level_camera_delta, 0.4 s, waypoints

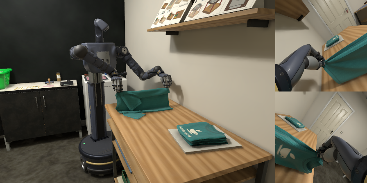R -128 330 1258, 18 85 -49, 28 -52 -80, 0, tips 15 39 125, 22 53 126, 4 53 127, -13 47 121, -28 49 110. L 228 331 1388, 18 85 -49, -29 52 80, 0, tips 15 -39 125, 22 -52 126, 3 -51 126, -12 -47 122, -28 -49 110. Base. Camera 1300, 0 26 97, 100 1 0

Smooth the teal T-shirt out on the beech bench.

R498504502501500500500t506543476i496474487m501484492r500500500l500500500 L498503503501500500500t506457476i497525488m502511494r500500500l500500500 B500500500
